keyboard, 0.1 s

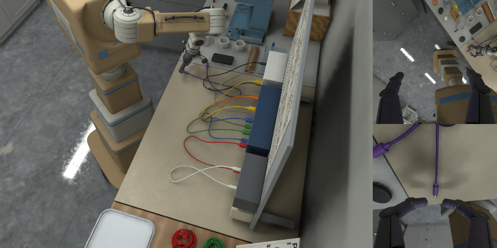R -42 1143 1130, -27 95 15, -48 0 -88, 27, tips 0 -22 130, 0 22 130. L -208 620 1438, 0 100 0, 57 0 -82, 126, tips 0 75 146, 0 -74 147. Base. Camera 1177, -2 82 57, 100 3 0

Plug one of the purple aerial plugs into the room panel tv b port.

R> f8 x1
